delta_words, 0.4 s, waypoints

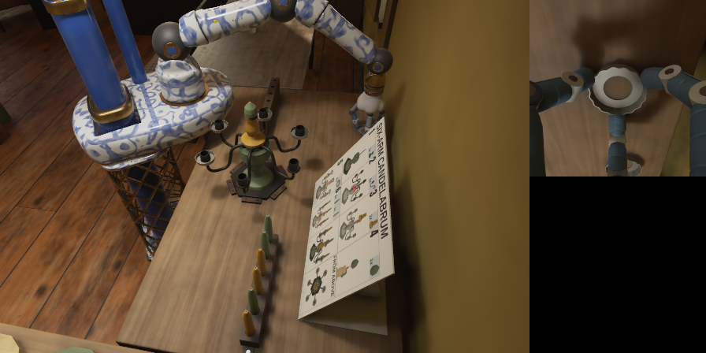R 310 776 949, 0 100 1, 76 1 -65, 47, tips 0 -32 146, 27 16 146, -28 16 146. Base. Camera 1551, -4 72 69, 100 5 0

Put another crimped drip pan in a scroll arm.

R left 3 up 20 near 3 close 15t500510498i487493496m513493496 B500500500
